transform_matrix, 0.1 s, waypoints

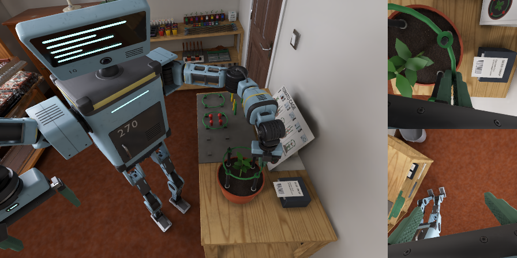R 374 -376 558, 3 0 -100, 0 -100 0, 110. L 555 266 232, 0 0 -100, 82 57 0, 6. Base. Camera 730 -242 973, -53 45 -72, 71 70 -9
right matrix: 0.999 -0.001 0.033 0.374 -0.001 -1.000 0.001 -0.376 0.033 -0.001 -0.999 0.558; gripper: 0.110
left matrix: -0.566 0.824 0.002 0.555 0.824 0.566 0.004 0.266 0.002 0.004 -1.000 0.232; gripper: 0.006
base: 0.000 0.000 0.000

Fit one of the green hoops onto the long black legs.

right matrix: 1.000 0.000 0.025 0.374 0.000 -1.000 0.001 -0.376 0.025 -0.001 -1.000 0.558
left matrix: -0.574 0.819 0.000 0.555 0.819 0.574 0.008 0.266 0.007 0.005 -1.000 0.232; gripper: 0.000
base: 0.000 0.000 -0.001
